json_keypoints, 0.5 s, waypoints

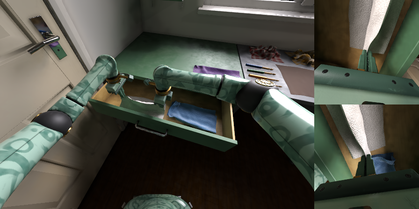R 589 -26 719, 10 -1 -100, 94 -32 9, 2. L 662 202 721, 8 -6 -100, -95 31 -9, 2. Base. Head 0 52. Camera 222 0 1194, 61 0 -79, 0 -100 0
{"right": {"points": [577.1, -24.7, 838.6, 578.0, -22.0, 718.1, 599.2, -29.1, 720.2]}, "left": {"points": [652.5, 209.4, 840.1, 651.2, 205.8, 719.6, 672.4, 198.9, 721.7]}, "base": [0.0, 0.0, 0.000], "head": [0.000, 0.908]}

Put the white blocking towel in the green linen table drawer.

{"right": {"points": [610.3, -34.4, 802.9, 615.7, -32.8, 682.6, 634.6, -39.1, 685.0]}, "left": {"points": [685.4, 199.4, 803.3, 689.0, 194.2, 683.0, 707.9, 188.1, 685.5]}, "base": [-0.2, 0.0, 0.000]}
